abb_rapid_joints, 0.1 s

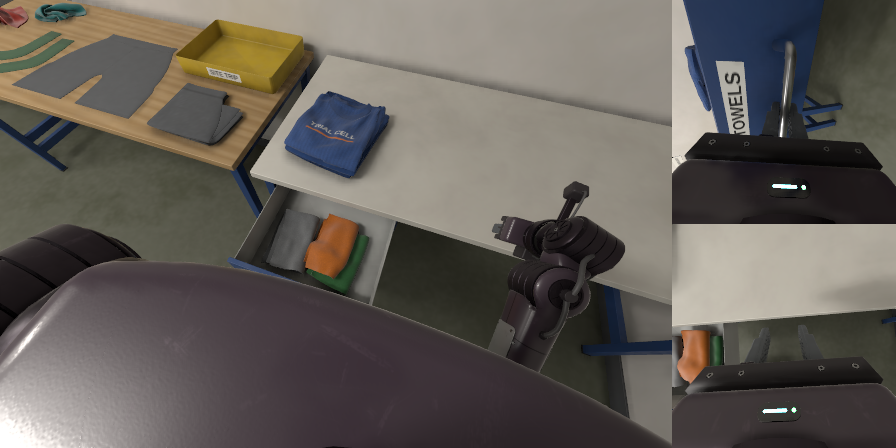R joints -9 -5 4 128 13 -86 -19, 478 -254 990, 55 0 -84, 0 -100 0, 40. L joints -26 24 -62 67 65 12 -45, 216 191 680, 91 0 -42, -42 0 -91, 12. Torso joints 806. Base. Head 20 62. Camera 112 22 1498, 44 16 -88, 34 -94 0
T_ROB_R: MoveAbsJ [-8.6,-4.8,3.7,128.3,13.5,-86.2,-19.3], vmax, fine, tool0;
T_ROB_R: g_MoveTo 40.5;
T_ROB_L: MoveAbsJ [-26.4,24.1,-62.3,66.6,65.5,11.8,-44.5], vmax, fine, tool0;
T_ROB_L: g_MoveTo 11.8;
Set_torso [806.2];
Set_base [0.0,0.0,0.0];
Set_head [20.0,62.0];

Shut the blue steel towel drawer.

T_ROB_R: MoveAbsJ [-8.5,-4.8,3.7,128.2,13.5,-86.2,-19.3], vmax, fine, tool0;
T_ROB_L: MoveAbsJ [-25.7,24.3,-62.1,67.0,64.7,11.2,-44.8], vmax, fine, tool0;
T_ROB_L: g_MoveTo 7.8;
Set_base [0.2,-0.2,0.0];
